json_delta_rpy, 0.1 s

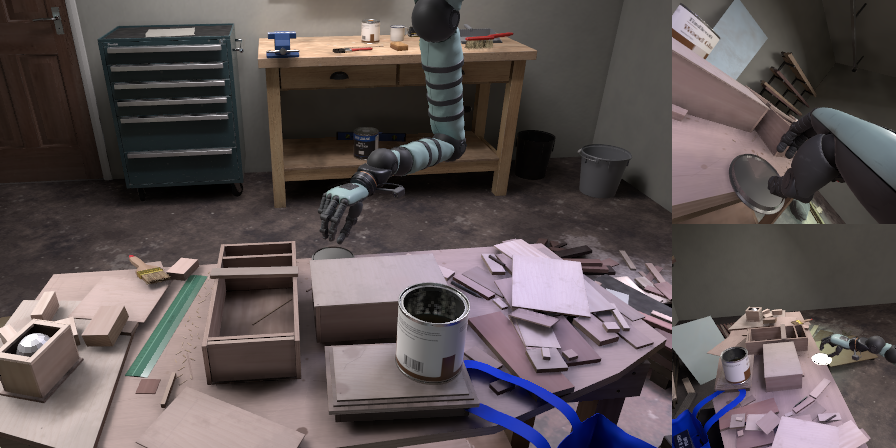R 368 -191 50, 50 -27 -82, 72 -39 57, 34, tips 14 21 125, 23 70 125, 5 70 125, -11 40 66, -27 38 59. Base. Camera 1453 -13 662, -87 -14 -47, -16 99 -1

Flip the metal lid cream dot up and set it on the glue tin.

{"arm": {"position": {"x": -9.7, "y": 5.1, "z": -2.6}, "rotation": {"roll": -2.3, "pitch": -4.0, "yaw": -0.3}, "grip": 0.31}}
